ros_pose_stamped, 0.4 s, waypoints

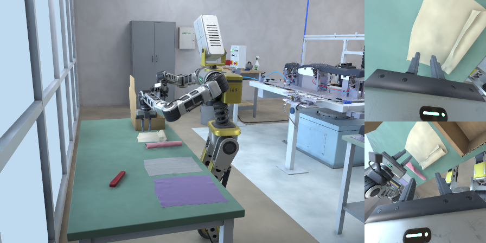R 346 -126 187, 7 63 -78, -47 -67 -58, 50. L 439 41 62, 0 -1 -100, -99 -16 0, 27. Base. Camera 424 1893 580, -10 -96 -25, -99 10 2
right_pose: {position: {x: 0.3456, y: -0.1256, z: 0.1865}, orientation: {x: -0.911, y: 0.240, z: 0.051, w: 0.331}}
right_gripper: {position: 0.0501}
left_pose: {position: {x: 0.4395, y: 0.0410, z: 0.0623}, orientation: {x: 0.762, y: -0.647, z: 0.002, w: 0.004}}
left_gripper: {position: 0.0271}
base: {forward: 0.0000, left: 0.0000, turn_left: 0.000}

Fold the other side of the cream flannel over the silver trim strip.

right_pose: {position: {x: 0.3370, y: -0.1333, z: 0.2098}, orientation: {x: -0.893, y: 0.034, z: 0.007, w: 0.449}}
left_pose: {position: {x: 0.4663, y: 0.0220, z: 0.0452}, orientation: {x: 0.762, y: -0.647, z: 0.001, w: 0.000}}
